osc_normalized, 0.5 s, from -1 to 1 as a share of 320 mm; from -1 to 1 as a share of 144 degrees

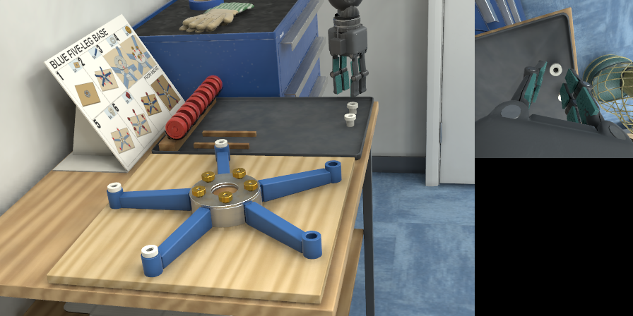R 512 -574 81, -1 0 -100, -81 59 1, 38. Base. Camera 481 1058 657, 18 -89 -42, -98 -15 -10

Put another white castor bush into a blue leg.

[-0.014, -0.002, -0.043, 0.000, 0.000, 0.000, 0.33, 0.000, 0.000, 0.000]
